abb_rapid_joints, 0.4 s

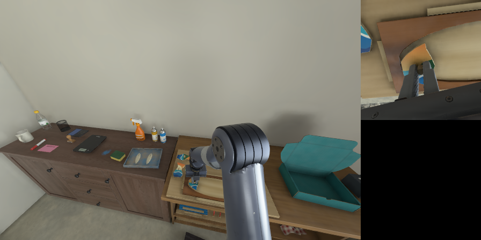R joints -23 39 96 0 45 11, 450 166 56, 0 0 -100, 20 -98 0, 11. Torso joints 534. Base. Camera 29 171 732, 84 16 -52, 19 -98 0
MoveAbsJ [-22.9,39.4,95.6,0.3,45.1,11.4], vmax, fine, tool0;
g_MoveTo 10.7;
Set_torso [533.5];
Set_base [0.0,0.0,0.0];

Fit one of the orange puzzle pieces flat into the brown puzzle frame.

MoveAbsJ [-22.9,39.7,95.1,0.2,45.4,11.4], vmax, fine, tool0;
g_MoveTo 0.0;
Set_base [-0.1,0.0,0.0];
